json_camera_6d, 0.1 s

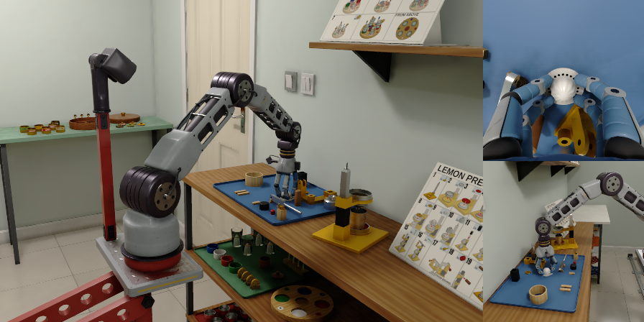R 175 127 1848, -1 97 26, 51 -22 83, 32, tips 19 -24 147, 18 24 147, -18 24 147, -18 -24 147. Base. Camera 1449, 1 -96 -26
{"arm": {"position": [0.175, 0.127, 1.848], "rotation": [-0.862, -0.141, 0.488, 0.508, -0.221, 0.833], "gripper": 0.032, "thumb": [0.019, -0.024, 0.147], "index": [0.018, 0.024, 0.147], "middle": [-0.018, 0.024, 0.147], "ring": [-0.018, -0.024, 0.147]}, "base": [0.000, 0.000, 0.000]}

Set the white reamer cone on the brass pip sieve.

{"arm": {"position": [0.174, 0.128, 1.848], "rotation": [-0.862, -0.141, 0.488, 0.508, -0.221, 0.833], "gripper": 0.021, "thumb": [0.019, -0.018, 0.147], "index": [0.018, 0.018, 0.147], "middle": [-0.018, 0.018, 0.147], "ring": [-0.018, -0.018, 0.147]}, "base": [0.000, 0.000, 0.000]}
